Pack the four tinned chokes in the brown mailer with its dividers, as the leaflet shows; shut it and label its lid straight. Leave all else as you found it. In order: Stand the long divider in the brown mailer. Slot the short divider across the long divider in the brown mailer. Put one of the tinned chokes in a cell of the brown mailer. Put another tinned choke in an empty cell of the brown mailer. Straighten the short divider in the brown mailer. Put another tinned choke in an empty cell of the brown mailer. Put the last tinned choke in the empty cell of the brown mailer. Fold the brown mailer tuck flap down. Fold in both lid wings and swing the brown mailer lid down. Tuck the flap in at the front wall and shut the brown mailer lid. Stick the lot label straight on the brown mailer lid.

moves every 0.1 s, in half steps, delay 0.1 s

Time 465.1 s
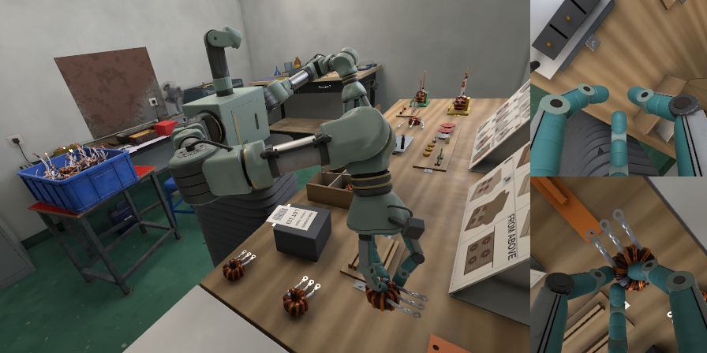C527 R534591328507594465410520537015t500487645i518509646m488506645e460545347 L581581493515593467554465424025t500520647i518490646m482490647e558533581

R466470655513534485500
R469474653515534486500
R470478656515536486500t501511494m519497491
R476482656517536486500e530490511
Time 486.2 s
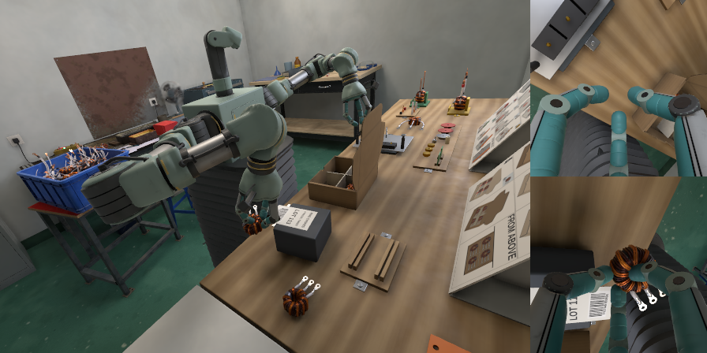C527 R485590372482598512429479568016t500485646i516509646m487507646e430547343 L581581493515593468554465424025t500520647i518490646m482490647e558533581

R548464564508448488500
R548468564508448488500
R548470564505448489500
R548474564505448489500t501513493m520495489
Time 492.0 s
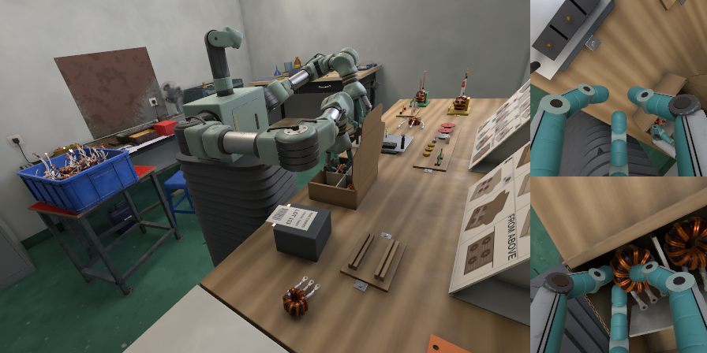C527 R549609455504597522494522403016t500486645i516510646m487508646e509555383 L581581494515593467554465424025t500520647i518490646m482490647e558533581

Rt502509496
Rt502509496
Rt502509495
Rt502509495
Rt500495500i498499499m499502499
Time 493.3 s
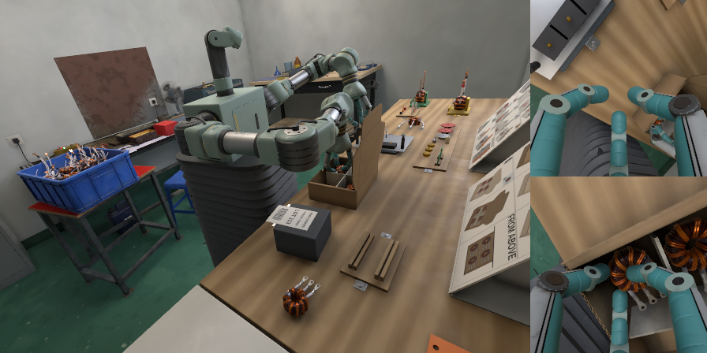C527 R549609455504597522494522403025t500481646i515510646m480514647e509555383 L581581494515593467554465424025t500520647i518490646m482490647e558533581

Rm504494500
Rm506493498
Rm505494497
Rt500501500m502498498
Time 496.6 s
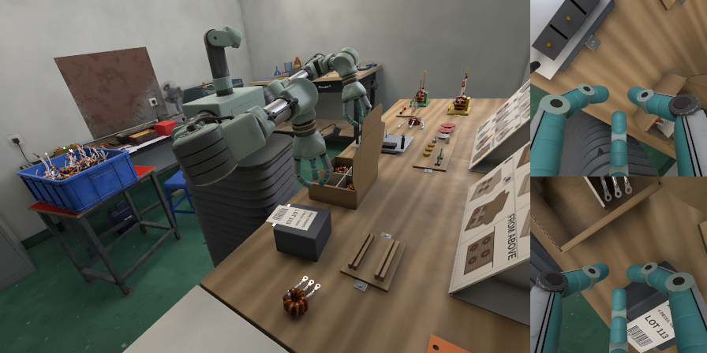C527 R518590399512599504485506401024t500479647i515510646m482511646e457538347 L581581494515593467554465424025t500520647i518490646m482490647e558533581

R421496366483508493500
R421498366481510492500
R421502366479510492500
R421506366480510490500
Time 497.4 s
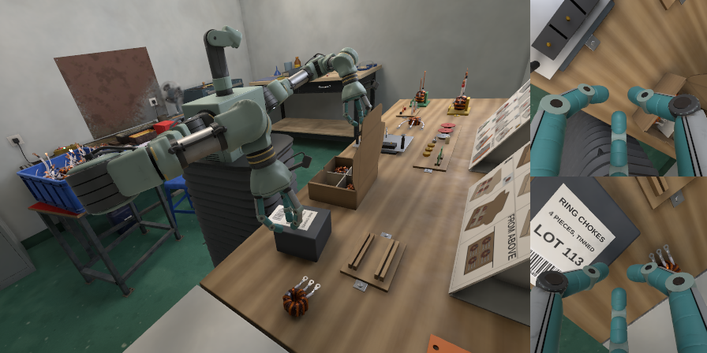C527 R494592354522596483475489404024t500479647i515510646m482511646e414545345 L581581493515593467554465424025t500520647i518490646m482490647e558533581

R439518398485506494500
R458512431
hold
hold
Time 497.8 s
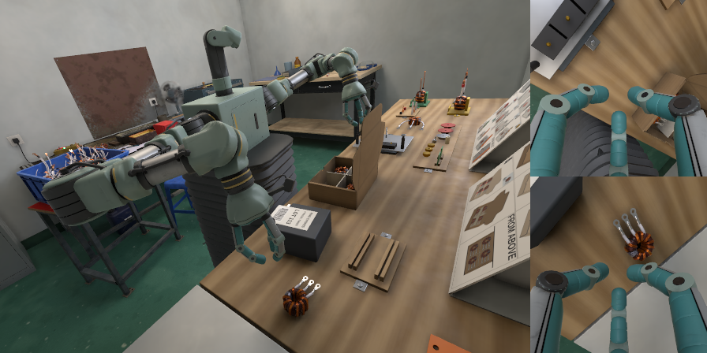C527 R486595341524594477472484405024t500479647i515510646m482511646e402549347 L581581493515593467554465424025t500520647i518490646m482490647e558533581

hold
hold
hold
hold
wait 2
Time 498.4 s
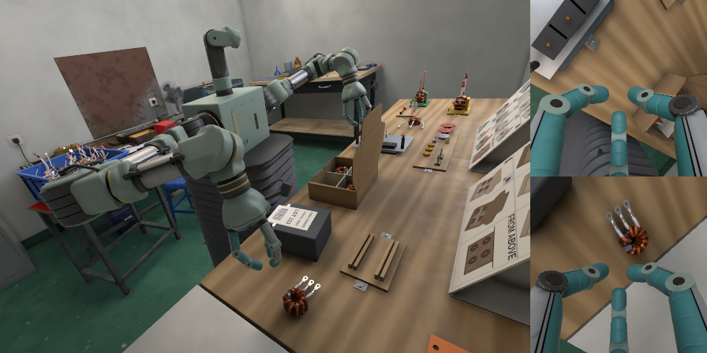C527 R486595340524594476472483405024t500479647i515510646m482511646e402549347 L581581493515593467554465424025t500520647i518490646m482490647e558533581

R501496502
hold
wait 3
R506520493
R513542483
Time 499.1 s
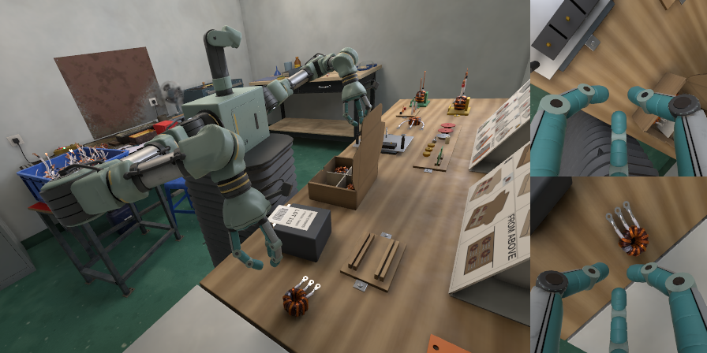C527 R486595340524594476472483405024t500479647i515510646m482511646e403549347 L581581493515593467554465424025t500520647i518490646m482490647e558533581

R520560477
R523566473
R523562473499500498500
R520558477
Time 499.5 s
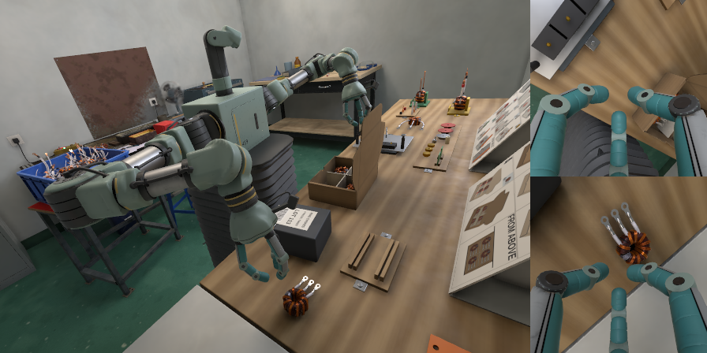C527 R489604336524594476472483405024t500479647i515510646m482511646e405551346 L581581493515593467554465424025t500520647i518490646m482490647e558533581

R518552480
R515544484
R512530489
hold
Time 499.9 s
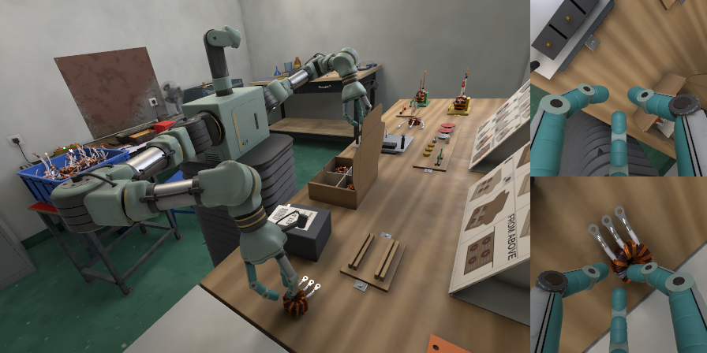C527 R492612333525594476472483406025t500479647i516510646m482511646e408553346 L581581493515593467554465424025t500520647i518490646m482490647e558533581

hold
hold
hold
hold
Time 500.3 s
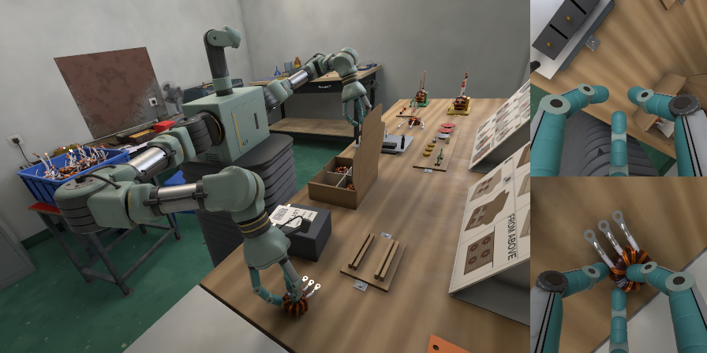C527 R493613332525594475472483406024t500479647i515509645m482511646e408553346 L581581494515593467554465424025t500520647i518490646m482490647e558533581

Rt500505500i503501501m504498500
R496498499
R496484501t500499500m504497500
R498470499t500501499i500500501m501499499
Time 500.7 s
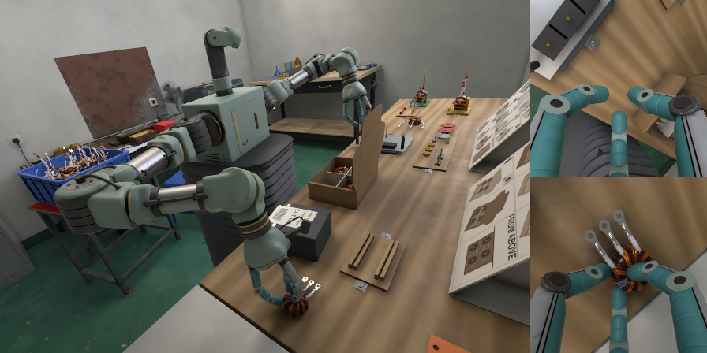C527 R493613332525594476472483406022t500482647i518510646m485509647e408553346 L581581493515593467554465424025t500520647i518490646m482490647e558533581

R499460502504508499500t500507497i492496497m507495496
R501460504507518498500t500514494i484492492m514492491
R502466507513530498500t500511495i487493493m512493493
R503472511516540496500t500505498i494497497m506497497
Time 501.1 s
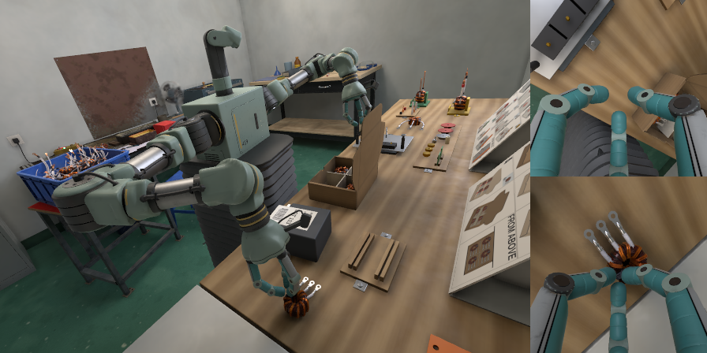C527 R493607333523595477463487408000t500492642i507504641m494503641e408552345 L581581493515593467554465424025t500520647i518490646m482490647e558533581

R506474516520546496500t500503499i496498498m505498498
R509474519520550496500t500497504i504503505m495503505
R512472524520550496500m496503505e531482495
R512472529520550497500t500499503i503502504m497502504e535480494
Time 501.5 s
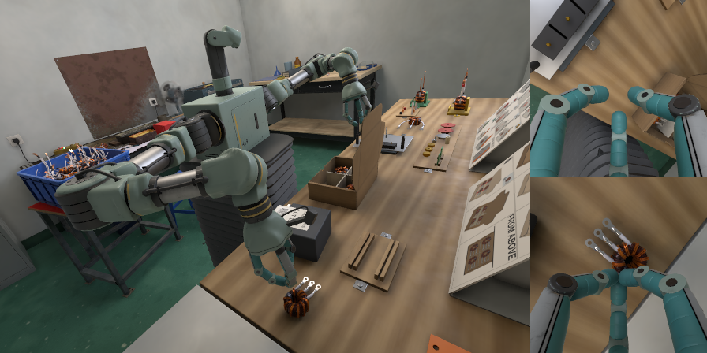C527 R494604335521596481443497418006t500489646i510506645m491505645e412550345 L581581493515593467554465424025t500520647i518490646m482490647e558533581

R515470534518550497500t500503501i499499502m501500502e535482494
R516468536517550499500t500504501i497498501m503498501
R517468541517550499500t500505500i496497500m504498500
R519468541517550499500t500504500i495497500m505497500
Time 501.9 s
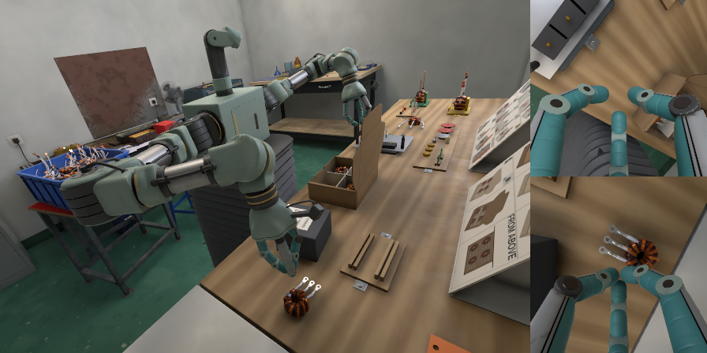C527 R497599341517598486421505439001t500493647i508505647m492505647e416548344 L581581493515593467554465424025t500520647i518490646m482490647e558533581

R518468543517550499500i495497500
R520468546517552499500t500505498i494497497m506496497
R520468546516552501500t500507497i494496496m506496496
R521468548516552501500t500506497
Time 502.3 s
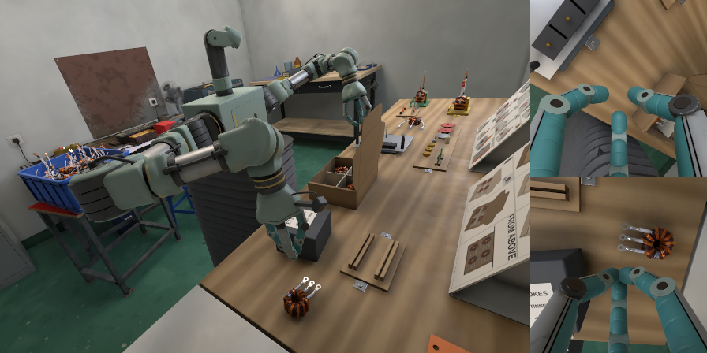C527 R500595348514599491407510464000t500494648i507504647m494504647e422546343 L581581493515593467554465424025t500520647i518490646m482490647e558533581

R523468549516552501500t500506497m506496496
R523470549516552501500i494496497m506496497
R523472549516552503500
R523472549514550502500
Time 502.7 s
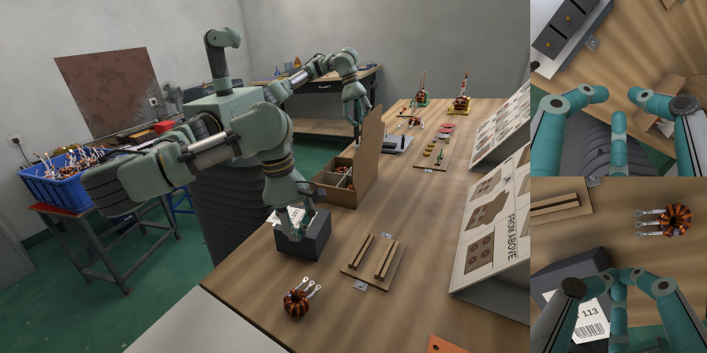C527 R503591355512599495401511488000t500494647i507504648m494505648e429544343 L581581493515593467554465424025t500520647i518490646m482490647e558533581

R522474551514550502500
R522474551513552504500t500505497
R524476553513552504500i494497496
R524476551513552504500
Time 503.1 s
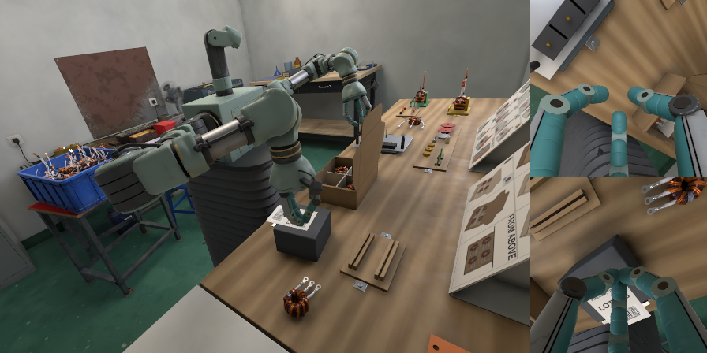C527 R507587362509600499402509516000t500494647i507504647m494504648e436543343 L581581493515593467554465424025t500520647i518490646m482490647e558533581

R524480553513552504500i495497497m506497497
R524482553513552504500
R524484553511552503500
R526486554511552503500t500504498m505497497
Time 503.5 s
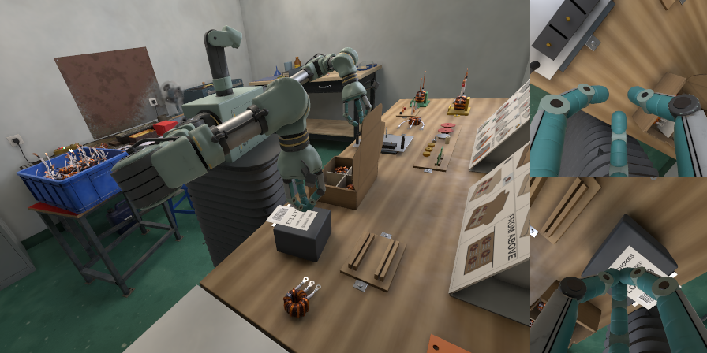C527 R512585372507600504412504547000t500494647i507505647m494505648e443543343 L581581493515593467554465424025t500520647i518490646m482490647e558533581

R527488556511552503500
R526490558511552503500
R528492561511552503500
R529496565511552503500m505497497
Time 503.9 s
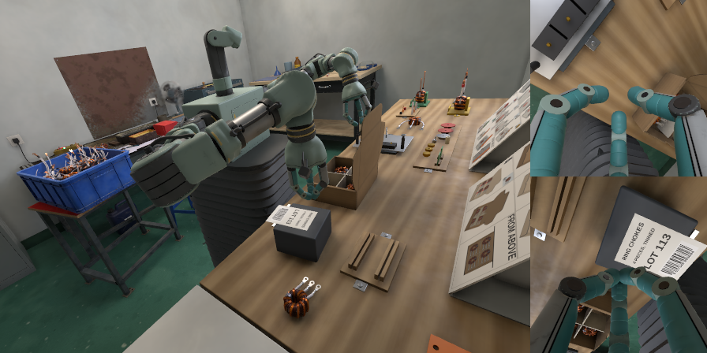C527 R516583381507599508428499569000t500494647i507505647m494505647e451544345 L581581493515593467554465424025t500520647i518490646m482490647e558533581

R530498567511554503500
R531502570511554503500
R534504575511554503500
R535508579511552503500
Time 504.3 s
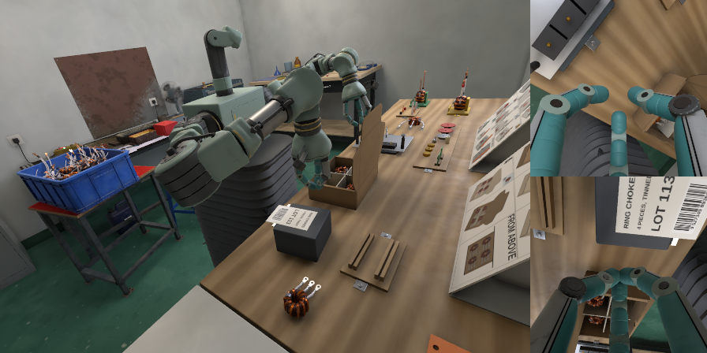C527 R521584390508599512447494585000t500494647i507505647m494505647e460547347 L581581493515593467554465424025t500520647i518490646m482490647e558533581

R537510586511552503500
R539512593511552503500
R543514601512552502500i495497497
R545516607512552502500
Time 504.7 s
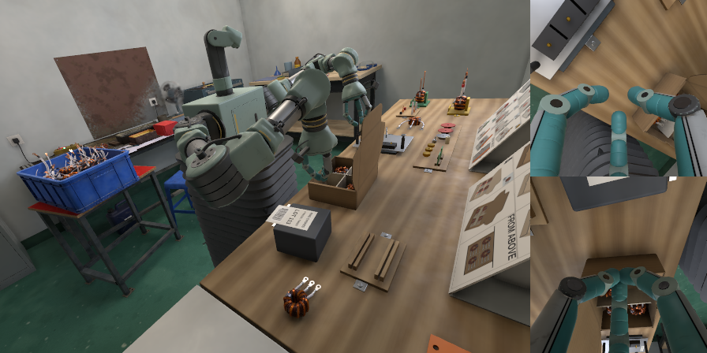C527 R528586406510598515476487596000t500494647i507505647m494505647e472551351 L581581494515593467554465424025t500520647i518490646m482490647e558533581

R549518615512554502500
R550518619512552502500
R547518614512548502500
R541516602510542501500
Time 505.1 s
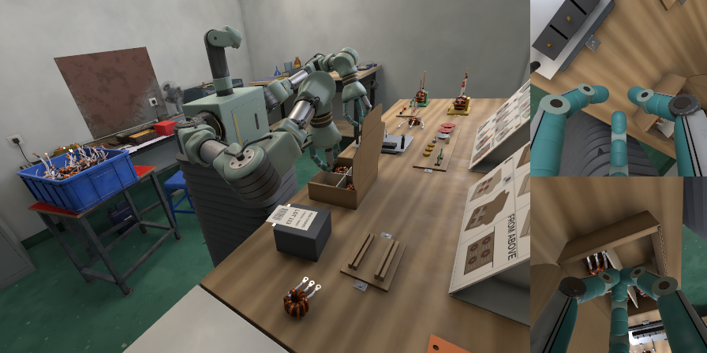C527 R536589424513598518503482598000t500494647i507505647m494505647e487557360 L581581494515593467554465424025t500520647i518490646m482490647e558533581

R527510571508528500500
R513506539504516499500m505498497
R502500513t500503497
hold
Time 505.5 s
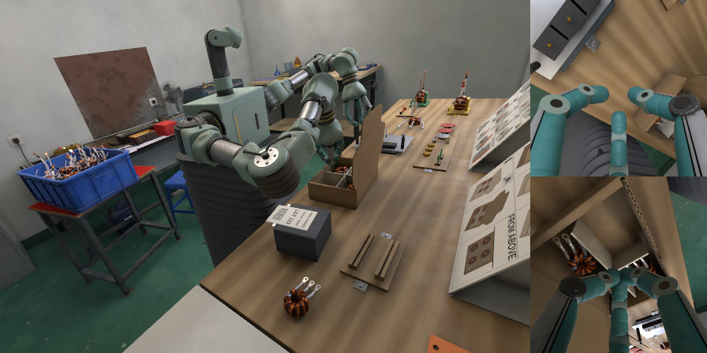C527 R539591431515597519512479597000t500494647i507505647m494505647e494560366 L581581494515593467554465424025t500520647i518490646m482490647e558533581

hold
Rt500504498
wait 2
R496498499
hold
R497498497
hold
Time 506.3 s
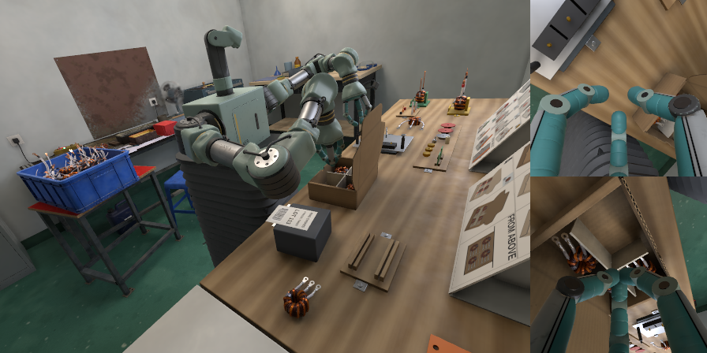C527 R539590431515597519512479597000t500493646i507504647m494505647e494560366 L581581494515593467554465424025t500520647i518490646m482490647e558533581

hold
hold
R483500468501500502500
R469500435501500504500t500499499i499500498m500500498
R456502397502502507500t500491500i506504500m493504500
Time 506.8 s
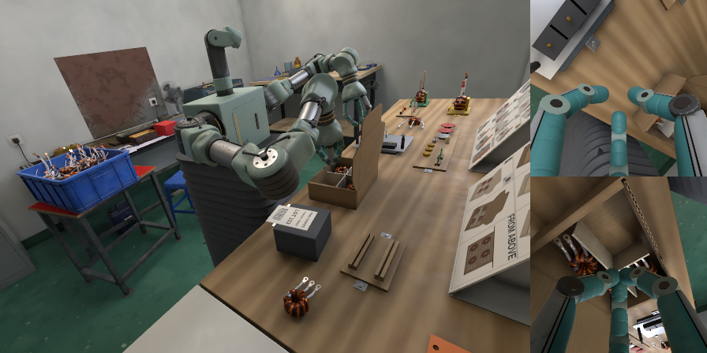C527 R537591425514597519513479597001t500492646i507505646m493505646e491560364 L581581494515593467554465424025t500520647i518490646m482490647e558533581

R447500378503502509500t500486500i511507500m488507500
R443498368505502512500t500487501
R444496366504502514500t500493500i507504500
R446492365503502518500t500498500i503501500m497501500
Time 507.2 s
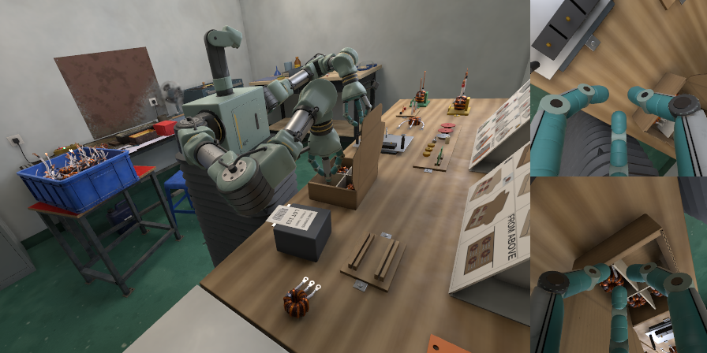C527 R529591405508597521515478596026t500479646i517511646m482511647e475559353 L581581493515593467554465424025t500520647i518490646m482490647e558533581

R451490364504504522500
R458490360503504526500m500499500
R463494359503504526500t500501500
R465498358501504523500i500499500m501499500
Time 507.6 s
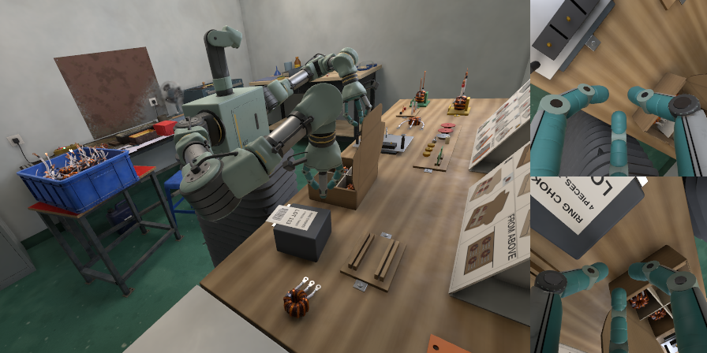C527 R522590384496597523520478596026t500479646i518511646m482511647e463554347 L581581494515593467554465424025t500520647i518490646m482490647e558533581

R468502357501504519500t500501500
R468504357499504516500
R468506357500502515500
R467508359500502515500
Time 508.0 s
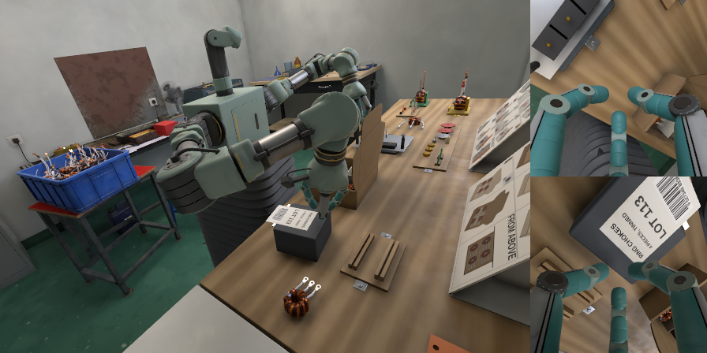C527 R518591365488596524523479595025t500480646i518510646m483510646e456548345 L581581493515593467554465424025t500520647i518490646m482490647e558533581

R465510358500502513500
R465510358498502512500
R467510359498502512500
R467510361497500511500
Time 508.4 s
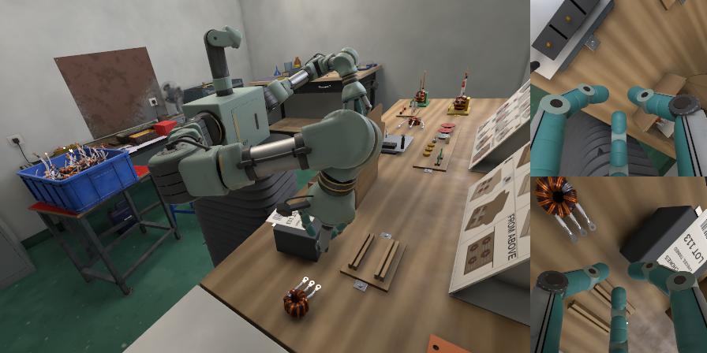C527 R513593342482595525526480595025t500480646i518510646m483510646e456543346 L581581493515593467554465424025t500520647i518490646m482490647e558533581

R467512365497500510500
R470510378497500510500
R474508398498500508500
R483504432
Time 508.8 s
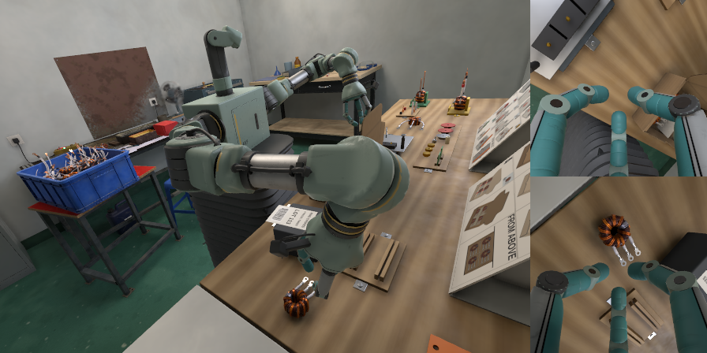C527 R508595321476594525528482594025t500480646i518510646m483510646e464540349 L581581493515593468554465424025t500520647i518490646m482490647e558533581

hold
R495498488
hold
hold
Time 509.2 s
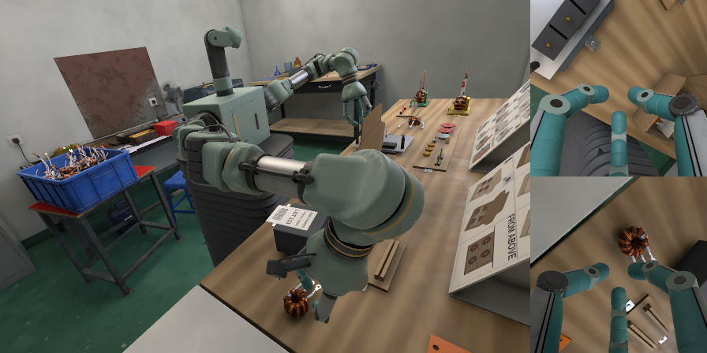C527 R507595318476594524527483595025t500480646i518510646m483510646e469541351 L581581493515593467554465424025t500520647i518490646m482490647e558533581

hold
R488528513
R478556525500498500500
R469578535500496500500
R466582536
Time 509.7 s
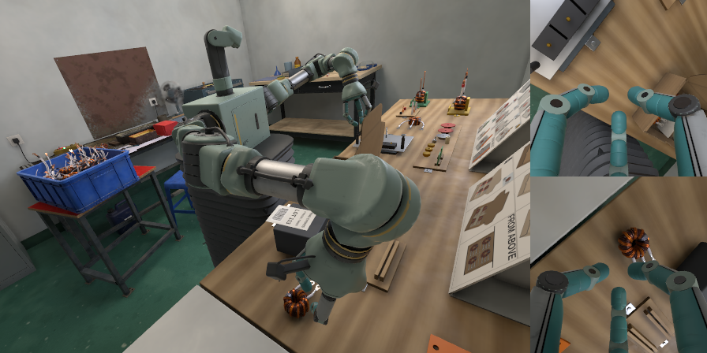C527 R506600319475594524527483595025t500480646i518510646m483510646e463544348 L581581493515593467554465424025t500520647i518490646m482490647e558533581

R469574533
R472564529501498498500
R482542520
hold
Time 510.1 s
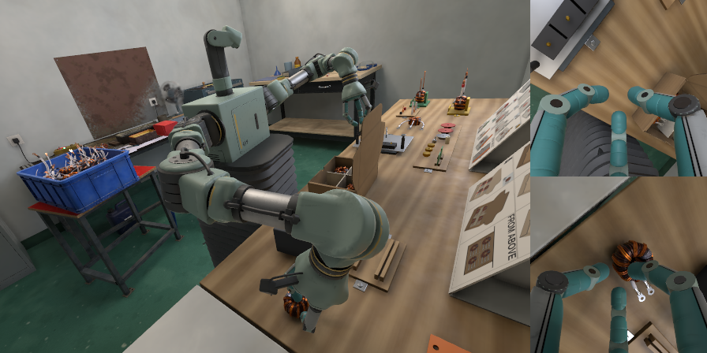C527 R502612324475594523525483595025t500480646i518510646m483510646e454551345 L581581493515593467554465424025t500520647i518490646m482490647e558533581

R494506505i499500500
hold
hold
hold
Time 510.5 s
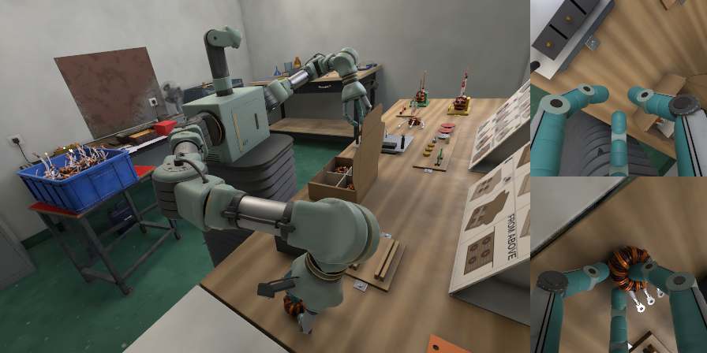C527 R501613325475594523525483595024t500480646i516510646m483510646e453551345 L581581493515593467554465424025t500520647i518490646m482490647e558533581

Rt500504500i501501501m503498500
Rm504498500
Rt500504500m504498500
Rt500502499i497498499m503498498
Rt500508496i489493495m511494494
Rt500514493i482489490m518490489
R498496501t500515492i480488488m519489488
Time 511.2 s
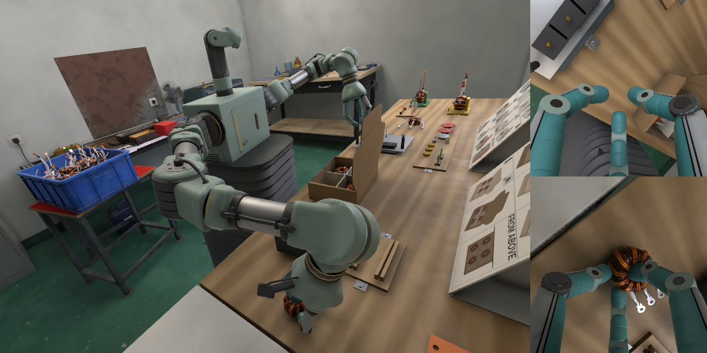C527 R501614325475594523525483595018t500484646i516509646m485508646e453551345 L581581493515593467554465424025t500520647i518490646m482490647e558533581

R498484501
R498470501m518491489
R497460503501492498500m518493490
R499460504502486494500
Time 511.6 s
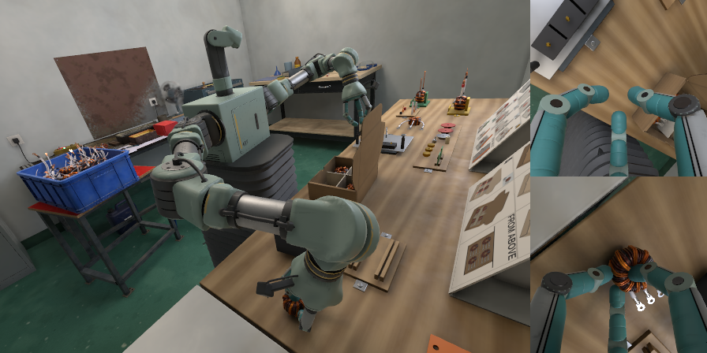C527 R501611325475594523524483595017t500484645i515509646m486506645e453550345 L581581493515593468554465424025t500520647i518490646m482490647e558533581

R499470504502484494500
R499482504
hold
Ri481488488m519494490
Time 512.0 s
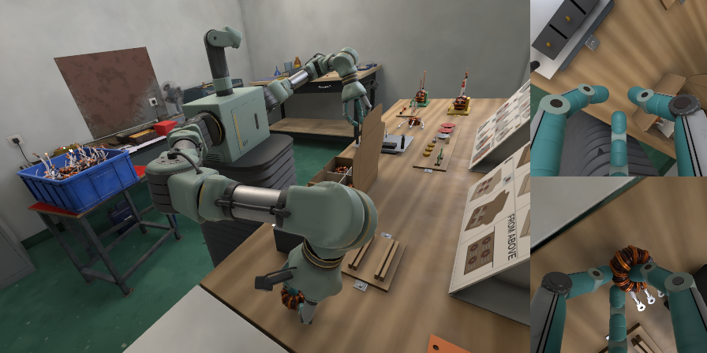C527 R501608325476594522517482597017t500485645i515509646m486506645e452548344 L581581493515593467554465424025t500520647i518490646m482490647e558533581

hold
hold
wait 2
R499494504m519495490
hold
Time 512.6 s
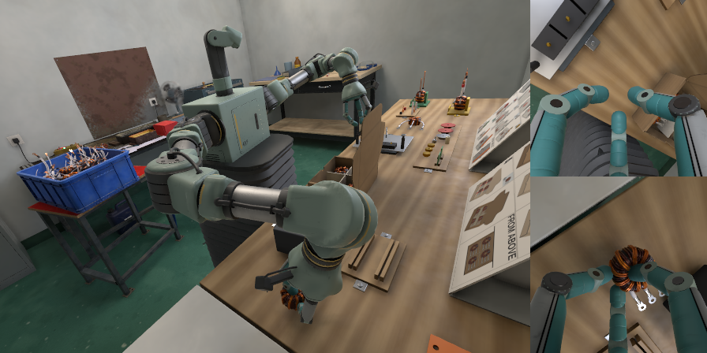C527 R501608325476594522517481597017t500485645i516509646m487507645e452548344 L581581493515593467554465424025t500520647i518490646m482490647e558533581

hold
R499496504
hold
hold
Rt500513494i481488488m519496491
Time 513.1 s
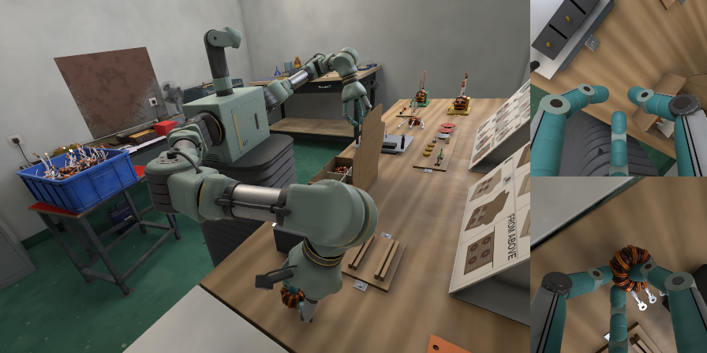C527 R501607325476594522517481597017t500485645i516509646m487507645e452548344 L581581493515593467554465424025t500520647i518490646m482490647e558533581

R497496503500498500500
R498490508502486494500
R500484515505472491500
R501476523506458485500
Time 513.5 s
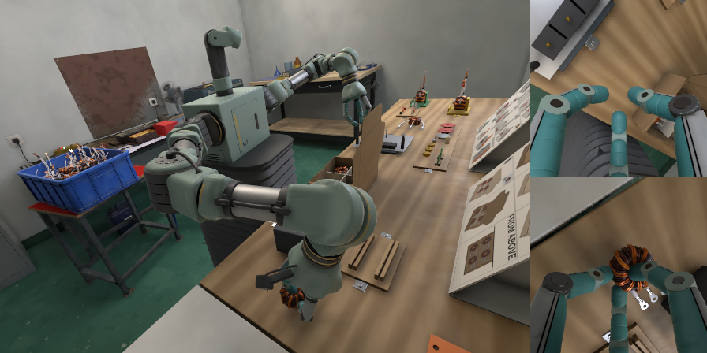C527 R501607326477595522512480597016t500485646i516509646m488508646e451547344 L581581493515593468554465424025t500520647i518490646m482490647e558533581

R503472530507452483500
R504470537507450483500
R506468543507450483500
R506466550505450485500e486492498
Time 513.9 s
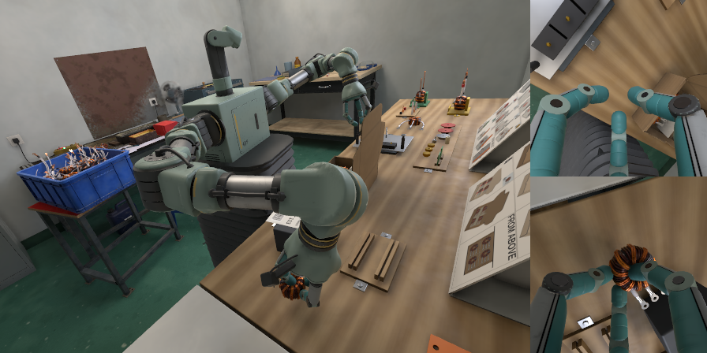C527 R502603331479596520484477596016t500485646i517509646m488508646e447545344 L581581493515593467554465424025t500520647i518490646m482490647e558533581

R507466554505450485500
R506466556505450485500
R507464561506450485500t501512494i479489487m517495491
R508464563506450485500
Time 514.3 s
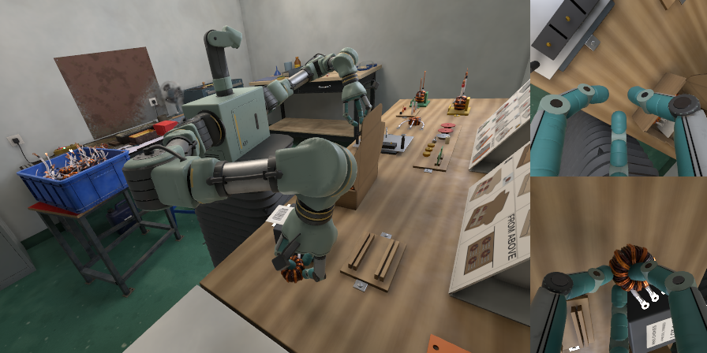C527 R503598340483597517454477586016t500485645i517509646m488508646e444544343 L581581493515593467554465424025t500520647i518490646m482490647e558533581

R508464565506450487500
R510466566504450487500
R509466567504450487500
R511468568504450487500
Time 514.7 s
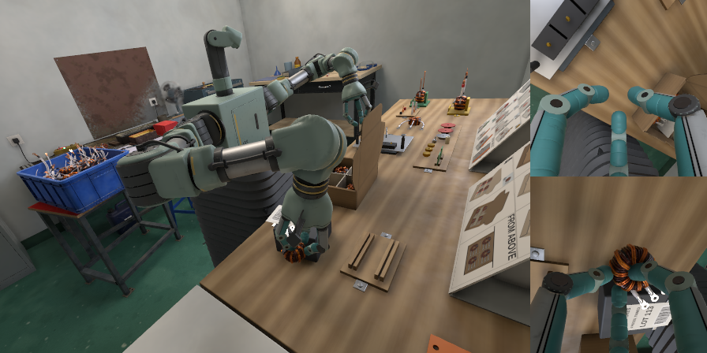C527 R505594349486598515434479572016t500485645i517509646m488508646e443542344 L581581493515593467554465424025t500520647i518490646m482490647e558533581

R510468570504450487500
R510468570504450487500
R511470568503448489500t501511494
R513472569503448489500t501511494i478489487
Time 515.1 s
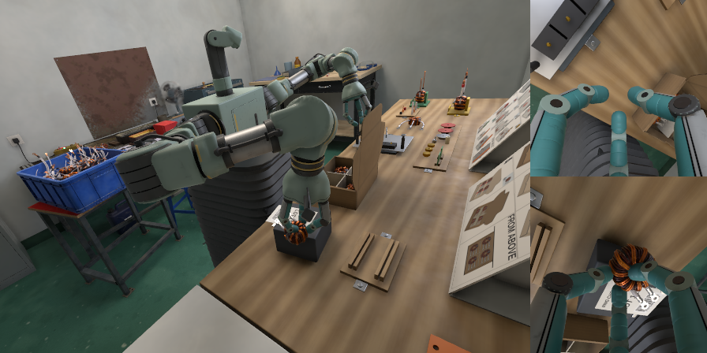C527 R507589361489599513414484548016t500485645i517509646m488508646e444540344 L581581493515593467554465424025t500520647i518490646m482490647e558533581

R513474569503448489500t501511494m516496491
R513476569503450489500t501511494
R513476569505450489500t501511494
R513478567503448489500t501511495
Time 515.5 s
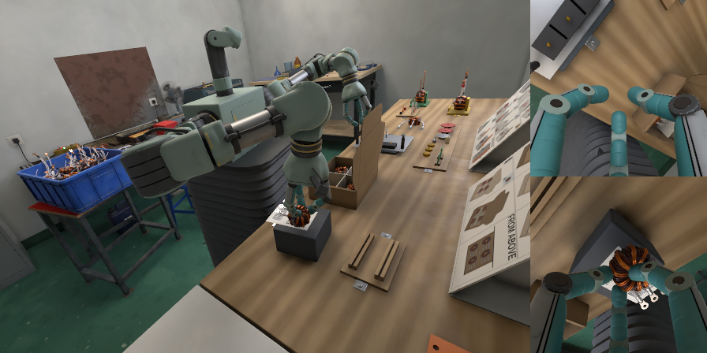C527 R509586370491599512404489526016t500485645i516509646m487508645e447538345 L581581493515593467554465424025t500520647i518490646m482490647e558533581

R512482566505448489500t501511495
R514484565503448489500t501511495
R514486565503450489500t501511495
R515488563503450489500t502511495m516496492
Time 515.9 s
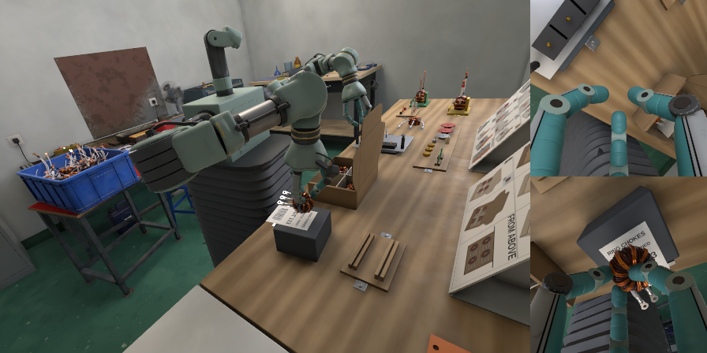C527 R512584380494599512400494498017t500485646i516509646m487508645e451537346 L581581493515593467554465424025t500520647i518490646m482490647e558533581

R517490563503448489500t502511494i478489486
R517492563505448489500t502511494
R517496563503448489500t502511494
R519496562503450489500t502510495
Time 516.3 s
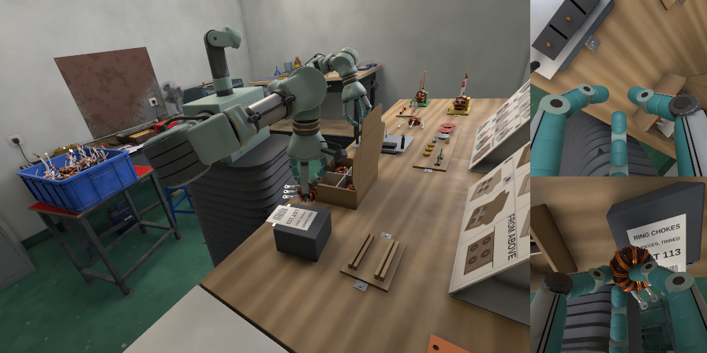C527 R515583390496599513404500471016t500485645i516509646m487508646e457536347 L581581493515593467554465424025t500520647i518490646m482490647e558533581

R519498562503450489500t502510495
R521500563505450489500t502510495
R521502563505448489500t502510495
R522504565506448487500t502510495
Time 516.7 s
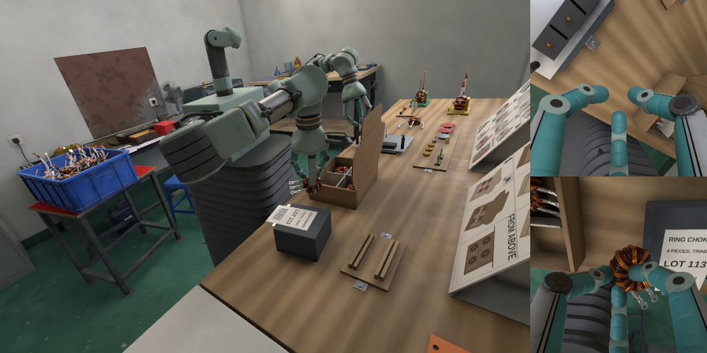C527 R518583399499599514416506446016t500485645i516509646m487508646e463536349 L581581494515593467554465424025t500520647i518490646m482490647e558533581

R522506565504448487500t502510495
R524508566504450487500t502510495
R526508566504450487500t502510495
R528510567506450487500t502510495
